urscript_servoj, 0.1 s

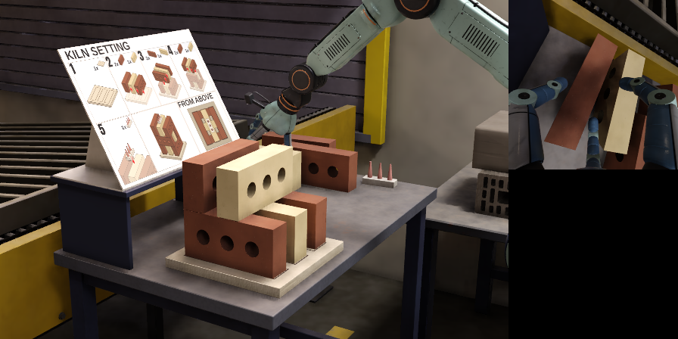R joints -1 40 81 -5 11 96, 711 8 125, 61 0 -80, -1 -100 0, 86, tips 0 -51 147, 44 26 146, -44 26 147. Torso joints 198. Base. Camera -407 1524 633, 57 -77 -29, -80 -60 0
servoj([-0.0157, 0.7063, 1.4187, -0.0887, 0.1834, 1.6783])
rq_move(100)
set_thumb([0.000, -0.051, 0.147])
set_index([0.044, 0.026, 0.146])
set_middle([-0.044, 0.026, 0.147])
set_torso([0.198])
set_base([0.000, 0.000, 0.0000])

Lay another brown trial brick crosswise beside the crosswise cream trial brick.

servoj([-0.0158, 0.7815, 1.3611, -0.0986, 0.1626, 1.6889])
set_thumb([0.000, -0.051, 0.146])
set_index([0.044, 0.026, 0.147])
set_base([0.000, 0.000, 0.0001])
